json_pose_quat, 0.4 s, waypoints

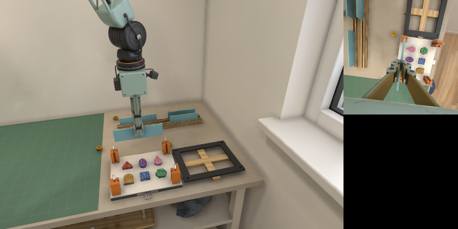R 718 -2 944, 1 1 -100, -59 -81 -1, 5. Base. Camera 263 -578 1404, 65 58 -48, 66 -75 -3
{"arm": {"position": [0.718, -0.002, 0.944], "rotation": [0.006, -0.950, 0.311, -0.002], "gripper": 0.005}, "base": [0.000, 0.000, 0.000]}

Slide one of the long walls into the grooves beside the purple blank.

{"arm": {"position": [0.717, -0.004, 0.914], "rotation": [0.000, -0.950, 0.311, 0.000], "gripper": 0.000}}
